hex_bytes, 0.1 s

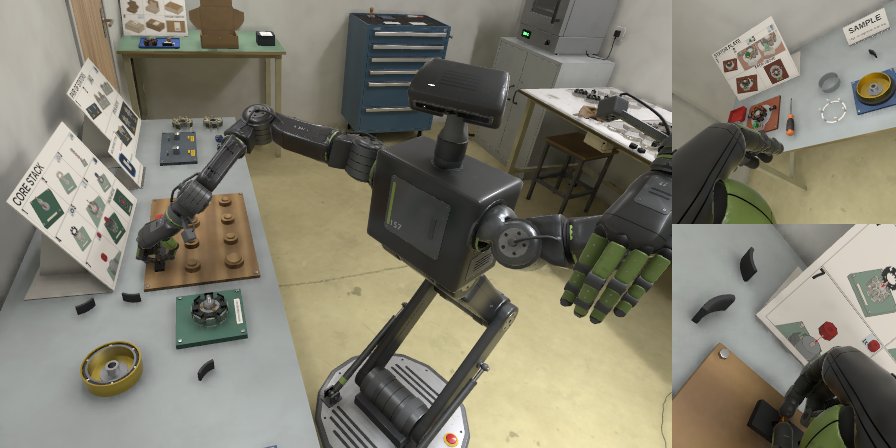R -399 764 902, -6 99 15, -96 -1 -28, 0, tips 17 36 106, 19 55 108, 7 43 69, -10 41 61, -21 40 55. L 337 336 410, 0 100 0, 76 0 65, 96, tips 15 12 123, 21 -106 124, 4 -106 125, -13 -107 122, -28 -104 102. Base. Camera 774, 4 56 83, 100 -7 0

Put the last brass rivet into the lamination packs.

7F87FD7BE8037FF80EFFF800800800800800800800800800800800800800800800800800800800800800000800800800800800800800800800800800800800800800800800800
